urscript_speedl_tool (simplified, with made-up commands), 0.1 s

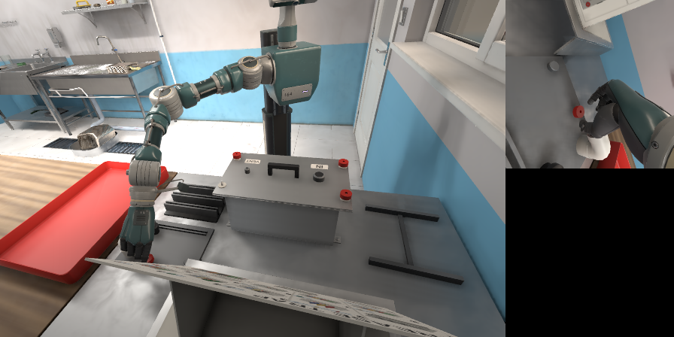R -345 540 388, -33 94 -11, 26 -2 -97, 23, tips 15 20 124, 15 73 126, 7 43 74, -10 40 66, -21 40 59. Base. Camera 587, -5 58 81, 100 9 0

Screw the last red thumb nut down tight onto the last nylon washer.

speedl(in_tool([0.018, -0.001, 0.060, 0.00, 0.00, 0.00]), a=5)
rq_move(194)
set_thumb([0.000, 0.000, 0.000])
set_index([0.000, 0.000, 0.000])
set_middle([0.000, 0.000, 0.000])
set_ring([0.000, 0.000, 0.000])
set_little([0.000, 0.000, 0.000])
set_base([0.000, 0.000, 0.00])
